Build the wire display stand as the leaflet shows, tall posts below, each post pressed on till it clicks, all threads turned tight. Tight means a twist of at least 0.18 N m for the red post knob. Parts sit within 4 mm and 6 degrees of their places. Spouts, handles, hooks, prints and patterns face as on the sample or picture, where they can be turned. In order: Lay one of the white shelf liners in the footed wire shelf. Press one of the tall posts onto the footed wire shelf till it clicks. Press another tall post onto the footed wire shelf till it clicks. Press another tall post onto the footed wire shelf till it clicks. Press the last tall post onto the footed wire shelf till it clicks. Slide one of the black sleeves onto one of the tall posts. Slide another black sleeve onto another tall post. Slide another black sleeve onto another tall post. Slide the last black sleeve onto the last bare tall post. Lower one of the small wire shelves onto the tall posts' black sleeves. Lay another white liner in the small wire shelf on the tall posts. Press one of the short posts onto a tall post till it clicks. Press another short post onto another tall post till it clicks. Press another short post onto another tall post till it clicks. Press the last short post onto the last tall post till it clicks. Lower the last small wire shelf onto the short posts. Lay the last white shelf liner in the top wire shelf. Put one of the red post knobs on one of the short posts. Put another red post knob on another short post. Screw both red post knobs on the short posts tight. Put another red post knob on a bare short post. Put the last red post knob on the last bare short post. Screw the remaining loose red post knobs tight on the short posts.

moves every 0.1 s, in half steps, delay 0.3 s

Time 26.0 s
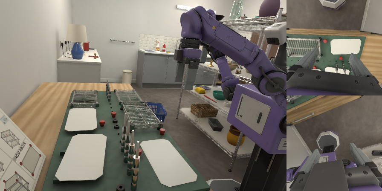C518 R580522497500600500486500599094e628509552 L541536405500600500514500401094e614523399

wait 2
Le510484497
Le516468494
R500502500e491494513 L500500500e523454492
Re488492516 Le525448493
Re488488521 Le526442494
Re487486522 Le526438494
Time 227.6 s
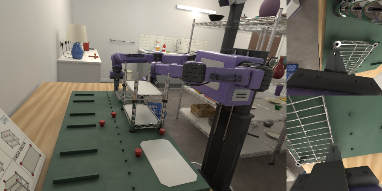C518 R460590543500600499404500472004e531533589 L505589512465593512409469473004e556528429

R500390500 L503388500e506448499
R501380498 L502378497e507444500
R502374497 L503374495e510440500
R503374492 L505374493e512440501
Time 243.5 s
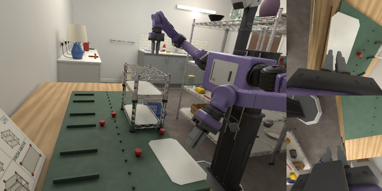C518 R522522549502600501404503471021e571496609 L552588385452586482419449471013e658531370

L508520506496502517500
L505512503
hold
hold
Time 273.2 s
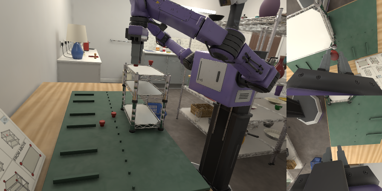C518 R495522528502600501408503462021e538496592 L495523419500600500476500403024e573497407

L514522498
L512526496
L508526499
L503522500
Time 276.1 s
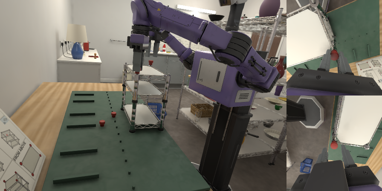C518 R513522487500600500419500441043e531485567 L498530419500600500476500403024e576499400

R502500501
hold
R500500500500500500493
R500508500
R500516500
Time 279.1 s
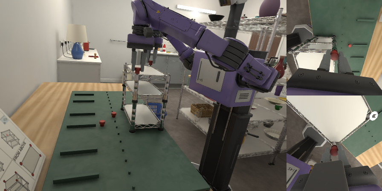C518 R513530486500600499406500534024e536479567 L498530419500600500400500497024e574505399

R502500501500602500500e536466484 L500500500498634499500e499500502
R502500501501602498500 L500500500498636499500e498500503
R502500501501602498500 L500500500498636499500e500496503
R502500501501602498500e538470478 L499500502500636500500e500496503
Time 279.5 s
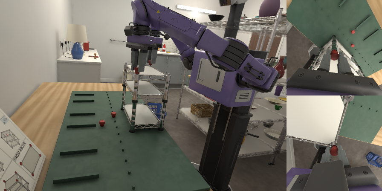C518 R513530486499600499440500580024e542474566 L498530419500600500426500567024e574505399

R502500501500602500500e526480484 L499500502500636500500e500496503
R502500501500602500500e510492492 L499500502500636500500
R502500501500600500500e503496495 L499500502500636500500
R502500501500596500510e502498497 L499500502500628500510
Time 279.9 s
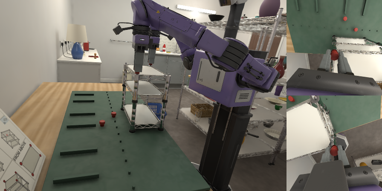C518 R513530486500600500493500600024e548468563 L498530419500600500493500600024e574505399

R502500501500570500500 L499500502500592500500
L500502500500552500500
R500500500
R501500498500496500500 L501500498500498500500
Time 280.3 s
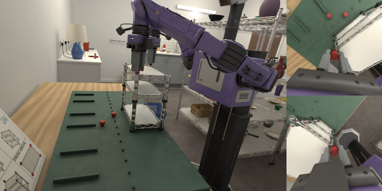C518 R513530486500600500548500588034e550467562 L498530419500600500563500577034e573507400

R500500500500456500500 L500500500499458502500
R500500500500412500500e460530518 L500500500499418502500
R499500502500380500500 L500500500500386500500
R499500502500366500500e441550525 L500498500500372500500
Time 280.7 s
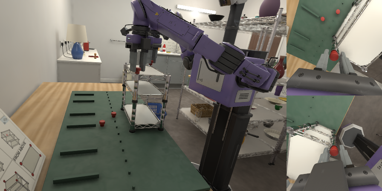C518 R513530486500600500562500579034e550467562 L498530419500600500579499562034e572508400

R500500500500362500500 L500498500500368500500
R500500500500360500500e447552516 L500498500500368500500
R500500500500360500500 L500500500500366500500
R500500500500358500500e454552509 L500500500500366500500
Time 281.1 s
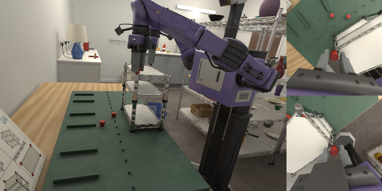C518 R513530486500600500510500600034e543472565 L498530419500600500536500593034e574504400

R498500499500358500500 L500500500500366500500
R500500500500360500500e459550503 L500498500500368500500e511474508
R500500500500360500500 L501498498499368502500
R500500500500360500500e463550501 L501500498499366502500
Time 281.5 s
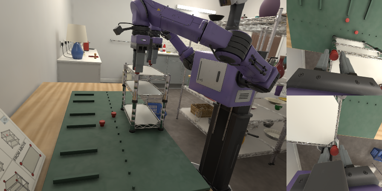C518 R513530486500600500436500577034e535480567 L498530419500600500462500593034e576498401

R500500500500360500500 L500500500500366500500
R500500500500360500500e467550494 L500500500500366500500
R500500500500358500500 L500498500500366500500
R500500500500358500500 L500500500500366500500e508476520
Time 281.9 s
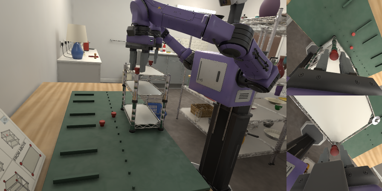C518 R513530486500600500400500507034e529488568 L498530419500600500409500542034e578493402

R500500500499358502500 L501498498500366500500
R500500500499360502500e474552489 L501498498500368500500
R500500500500360500500 L500500500500368500500
R499500502500360500500 L500500500500366500500e505480521
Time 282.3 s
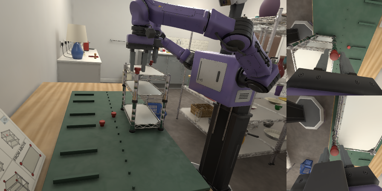C518 R513530486501600500425500434034e524496567 L497530419500600500405500468034e579488406

R500500500500360500500e485532490 L500500500500366500500
R500500500500366500500e491518491 L501500498500372500500
R501502498500404500500 L501498498500408500500
R500500500500446500500
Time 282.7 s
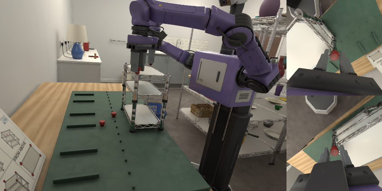C518 R513530486501600500495500400034e520504565 L497530419500600500453500412034e580485410

L500498500
R500500500500494500466 L500500500500494500466
hold
hold
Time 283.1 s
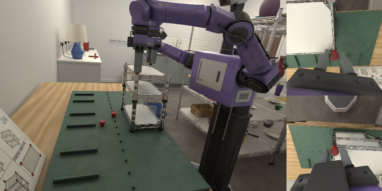C518 R513530486501600500552500415034e519506564 L498530419500600500508500400034e581483412

hold
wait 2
R500500500500544500500 L502500501500542500500
R500500500500590500500 L502500501500584500500
R500500500500624500500e521456515 L502500501500616500500
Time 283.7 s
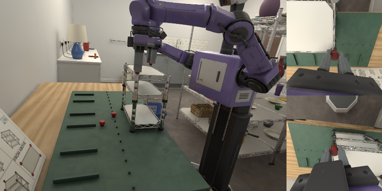C518 R513530486501600500555500416024e519507564 L498530419500600500511500401024e581483413

R500500500500636500500 L500500500500628500500
R500500500500640500500e524454512 L500500500500632500500
R500500500500642500500 L500500500500632500500e492524473
R500500500500642500500 L500500500500632500500
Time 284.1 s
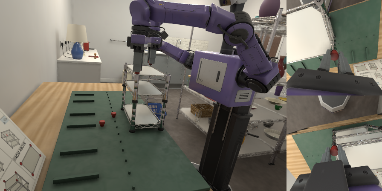C518 R513530486501600500520500402024e521502565 L498530419500600500476500403024e581484411

R500500500500642500500e530452506 L500500500500632500500
R500500500500642500500 L500500500500632500500
R500500500500642500500e532454503 L500500500500632500500
R500500500500642500500 L500500500500630500500
